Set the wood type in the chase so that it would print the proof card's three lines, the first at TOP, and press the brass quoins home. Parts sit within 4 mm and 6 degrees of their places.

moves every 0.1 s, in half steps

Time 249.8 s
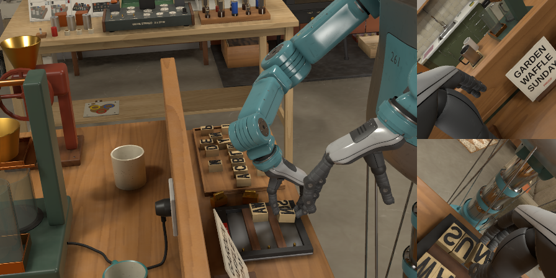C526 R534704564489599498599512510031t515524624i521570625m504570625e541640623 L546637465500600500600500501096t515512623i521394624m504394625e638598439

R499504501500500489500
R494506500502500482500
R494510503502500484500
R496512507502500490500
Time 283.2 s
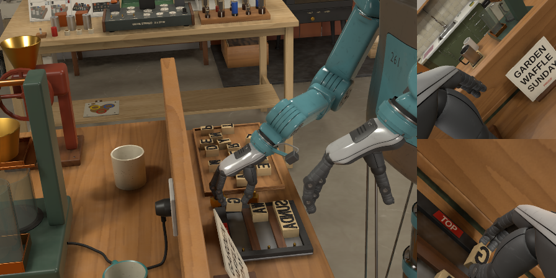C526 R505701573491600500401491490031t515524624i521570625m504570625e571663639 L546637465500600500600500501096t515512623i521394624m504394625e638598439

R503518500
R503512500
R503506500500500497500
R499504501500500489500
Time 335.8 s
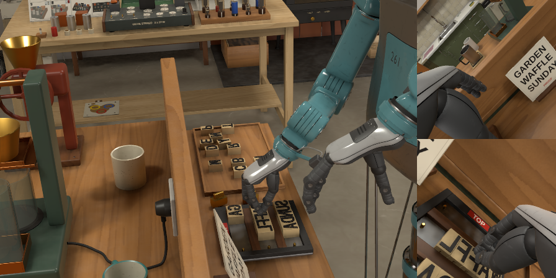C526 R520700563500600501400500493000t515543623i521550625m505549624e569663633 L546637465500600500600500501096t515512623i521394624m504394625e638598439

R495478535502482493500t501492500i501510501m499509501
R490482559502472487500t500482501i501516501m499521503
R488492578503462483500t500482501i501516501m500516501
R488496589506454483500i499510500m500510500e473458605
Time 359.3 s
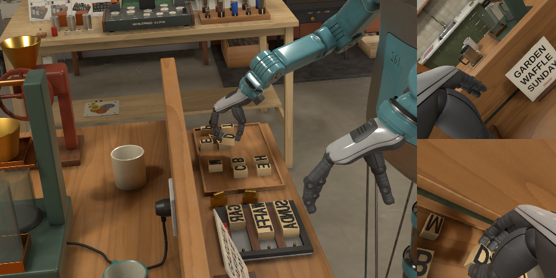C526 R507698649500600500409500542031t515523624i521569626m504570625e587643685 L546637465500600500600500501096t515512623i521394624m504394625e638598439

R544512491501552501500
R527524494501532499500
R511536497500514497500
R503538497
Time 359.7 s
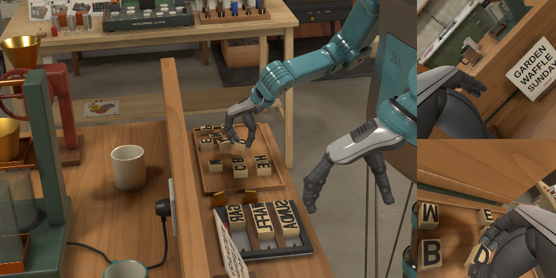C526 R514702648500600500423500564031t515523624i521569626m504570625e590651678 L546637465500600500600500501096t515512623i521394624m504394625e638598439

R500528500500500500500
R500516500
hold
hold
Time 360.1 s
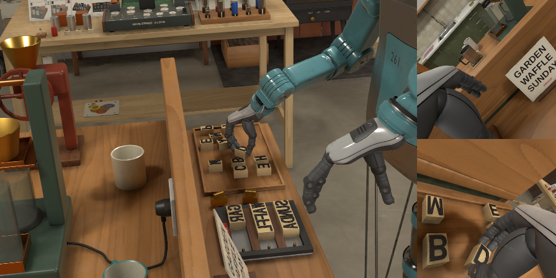C526 R514706648500600500423500564031t515523624i521569626m504570625e591652677 L546637465500600500600500501096t515512623i521394624m504394625e638598439

R500502500
hold
R500500500t502512497i499492498m500496499
Rt501504499i500497499m500499499
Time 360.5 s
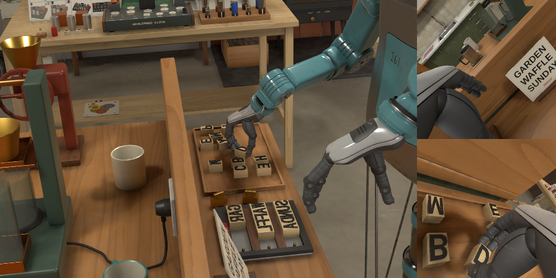C526 R514706648500600500423500564031t515523624i521569626m504570625e591652677 L546637465500600500600500501096t515512623i521394624m504394625e638598439

Rt500499500i500501500m500501500
Ri500501500
Rt500499500i500502500m500502500
Rt500498500i500502500m500503500
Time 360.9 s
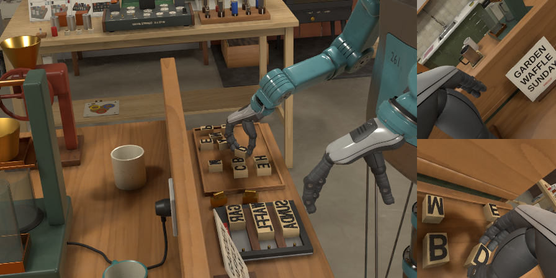C526 R514706648500600500423500564035t515521624i521571626m504571625e591652677 L546637465500600500600500501096t515512623i521394624m504394625e638598439

Rt500497500i500503500m500503500
Rt500498500i500503500
hold
R500498500
R500494500
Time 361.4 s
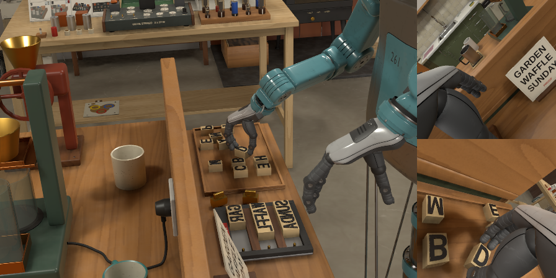C526 R514706648500600500423500564040t515519624i521575626m504574625e591652677 L546637465500600500600500501096t515512623i521394624m504394625e638598439

R500480500
R500466500500498500500
R500460500499488499500i500499500
R500466500497474494500
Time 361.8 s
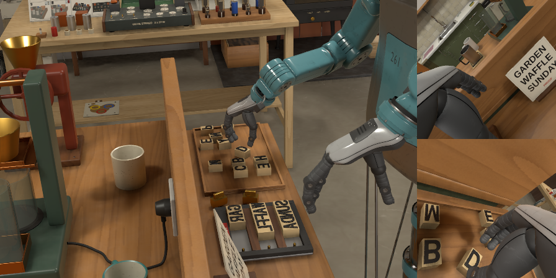C526 R514699648501600500419501559040t515519624i521574626m504574625e590650679 L546637465500600500600500501096t515512623i521394624m504394625e638598439

R499478501496454490500e493446554
R497490500495438489500e488428563
R497496500495428486500
R497498500496422484500
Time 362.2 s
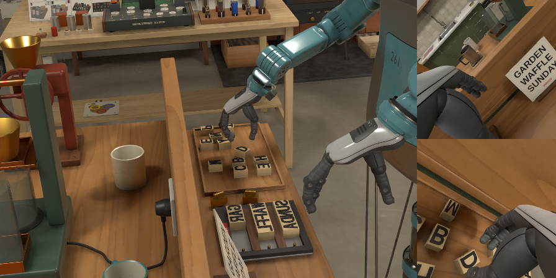C526 R514697648511599500402511517040t515519624i521574626m504574625e588637691 L546637465500600500600500501096t515512623i521394624m504394625e638598439

R499498499498418486500
R499498499499418487500
R499496501500420489500
R499498501500420492500
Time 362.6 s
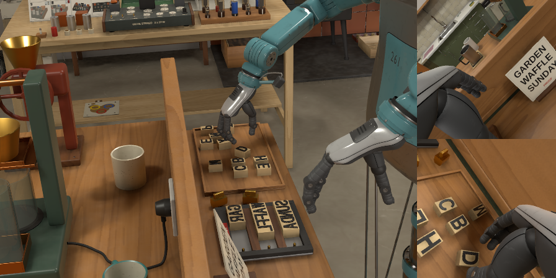C526 R514697648517598509411520459040t515519624i521574626m504574625e580621698 L546637465500600500600500501096t515512623i521394624m504394625e638598439

R500498500502420496500
R501498499500420497500
R503500500499418499500
R503502500497418500500
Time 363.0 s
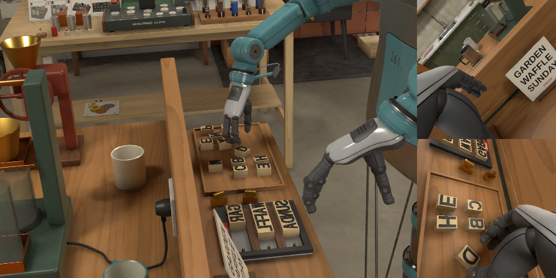C526 R514697648511598518450521416040t515519624i521574626m504574625e575617698 L546637465500600500600500501096t515512623i521394624m504394625e638598439

R503502500496418501500
R503502500493418501500
R503502500492418500500
R503502503490418501500
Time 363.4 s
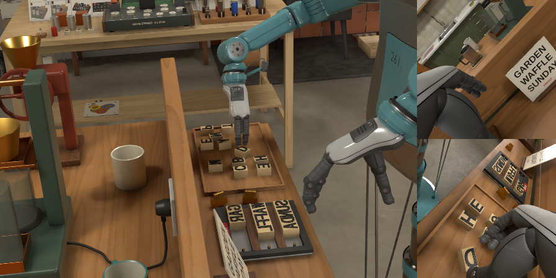C526 R514697648499599515506515401040t515519624i521574626m504574625e571623694 L546637465500600500600500501096t515512623i521394624m504394625e638598439

R501502504487418498500
R501504504487420495500
R500508503487424493500
R500514503490432493500
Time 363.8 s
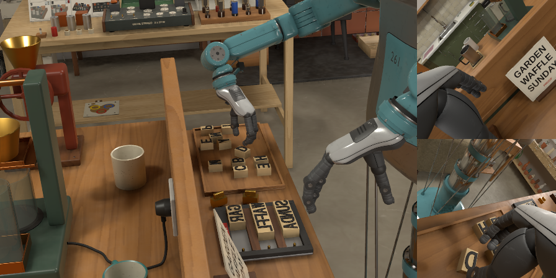C526 R514698648497600503559504419040t515519624i521574626m504574625e563630686 L546637465500600500600500501096t515512623i521394624m504394625e638598439

R499518501493446493500
R499518501497462494500
R499510501500480497500
R500504500500494500500
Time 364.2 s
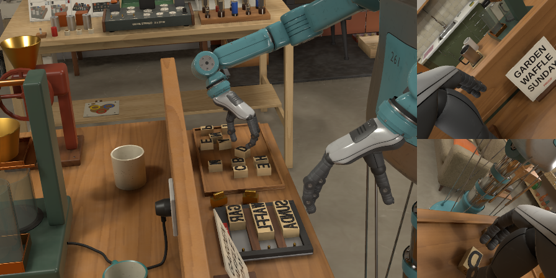C526 R514701648500600500576500436040t515519624i521574626m504574625e557633679 L546637465500600500600500501096t515512623i521394624m504394625e638598439

hold
R500500500500500500500
hold
R500500500
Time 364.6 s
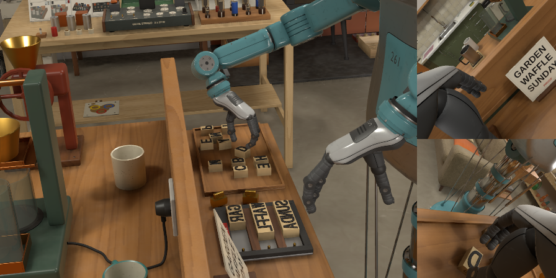C526 R514701648500600500577500436040t515519624i521574626m504574625e557633679 L546637465500600500600500501096t515512623i521394624m504394625e638598439

R500508500
R500522500
R500528500500498500500
R501524501
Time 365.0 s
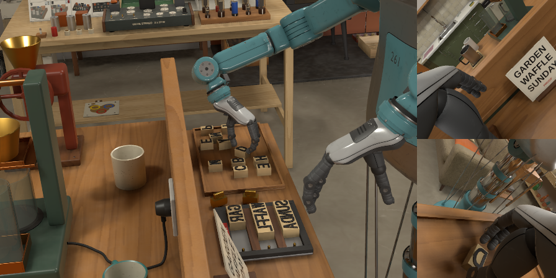C526 R514705648500600500577500436040t515519624i521574626m504574625e557635677 L546637465500600500600500501096t515512623i521394624m504394625e638598439

R500514500
R500506500
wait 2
Rt500503500i500497500m500497500
Rt500505500i500494500m500495500
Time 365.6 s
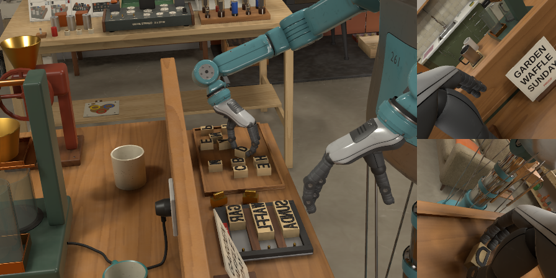C526 R514706648500600500577500436039t515520624i521573626m504574625e557635676 L546637465500600500600500501096t515512623i521394624m504394625e638598439

Rt500505500m500495500
Rt500501500i500494500m500495500
Rt500503499i500497499m500499499
Rt500509498i500494498m500498499
Rt501517497i499492498m500497499
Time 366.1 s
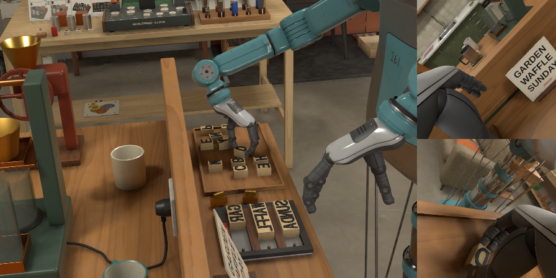C526 R514706648500600500577500436033t515521624i521569625m504570625e557635676 L546637465500600500600500501096t515512623i521394624m504394625e638598439

Rt501517497i499491498m501496499
Ri499490498m501495499
Ri500488497m500494498
hold
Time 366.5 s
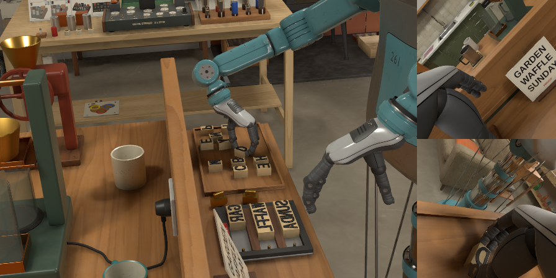C526 R514706649500600500577500436031t515523624i521569626m504570625e557635676 L546637465500600500600500501096t515512623i521394624m504394625e638598439

R500496500t502516496
R500488500
R500472500
R500458497500502500500
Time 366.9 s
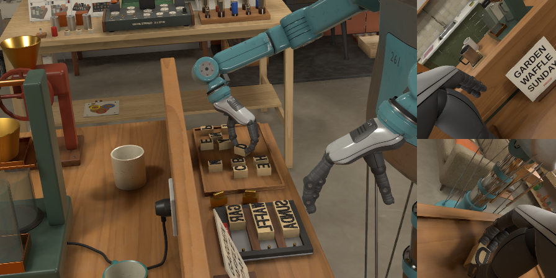C526 R514704648500600500577500436031t515523624i521569625m504570625e557634678 L546637465500600500600500501096t515512623i521394624m504394625e638598439

R500460483501512501500
R498472463504526504500
R496486438508544506500
R494494421511558509500
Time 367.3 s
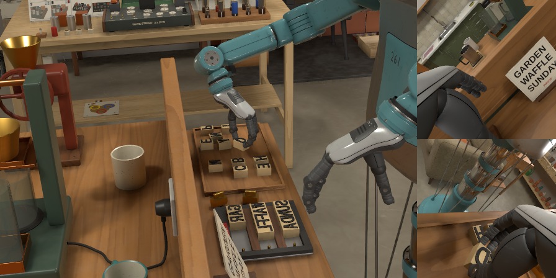C526 R514697641498600505564505423031t515523624i521569625m504570625e559633681 L546637465500600500600500501096t515512623i521394624m504394625e638598439

R494496406511566509500
R493496397511572506500
R491498392510576504500
R490498394508576503500
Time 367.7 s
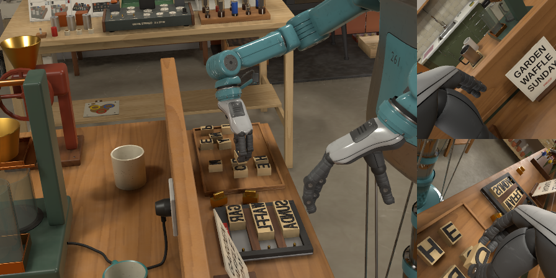C526 R512697623498599514524514404031t515523624i521569625m504570625e561637679 L546637465500600500600500501096t515512623i521394624m504394625e638598439

R489498395504576502500
R489498395501576501500
R490500396497576503500
R491502398496574504500
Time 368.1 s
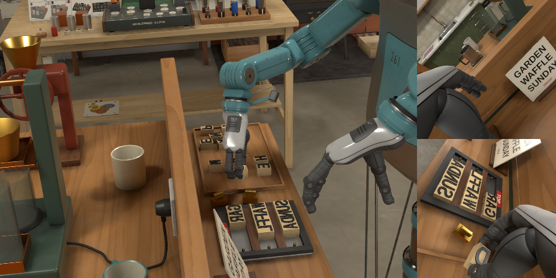C526 R510696599507598516463517409031t515523624i521569625m504570625e560646668 L546637465500600500600500501096t515512623i521394624m504394625e638598439

R494504398493574507500
R493502397490576510500
R494504398490576512500
R494506401490574515500
